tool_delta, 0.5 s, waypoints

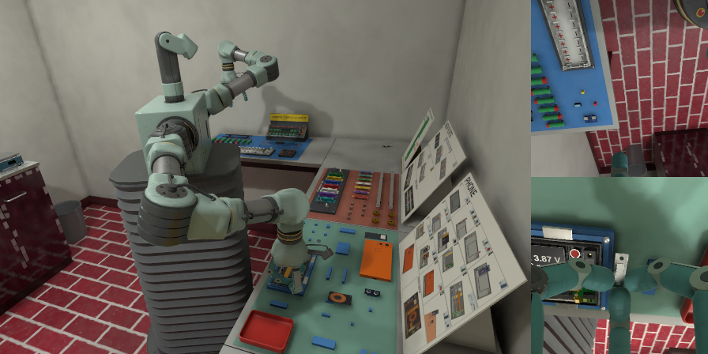R 29 606 648, -1 100 3, -71 1 -70, 8, tips 0 -13 133, 11 7 133, -8 5 130. L -191 327 1655, 0 100 0, 4 0 -100, 142, tips 0 82 147, 71 -41 147, -71 -41 147. Base. Camera 1450, -3 42 91, 100 6 0

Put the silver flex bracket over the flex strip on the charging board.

R447478514501498491492t500502498i498496498m500500500 L500500500 B500500500
